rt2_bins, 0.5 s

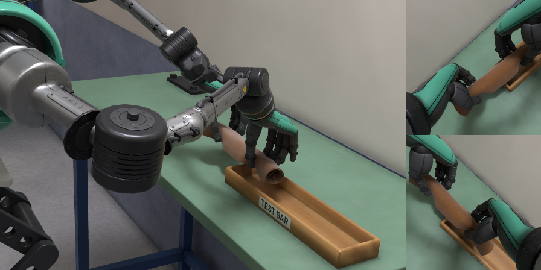R 531 -262 930, -1 12 -99, 96 27 2, 25, tips 19 20 125, 21 64 126, 4 57 128, -13 54 121, -28 89 109. L 535 -127 933, 0 -13 -99, -97 23 -4, 26, tips 16 -20 125, 21 -63 126, 4 -60 127, -13 -56 122, -27 -64 109. Base. Camera -148 -1219 1427, 46 81 -36, 88 -47 5

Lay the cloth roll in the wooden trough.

0 128 128 128 128 128 128 228 128 128 128 128 128 128 128 128 128 128 128 128 128 128 128 128 128 128 128 128 128 225 128 128 128 128 128 128 128 128 128 128 128 128 128 131 128 128 110 128
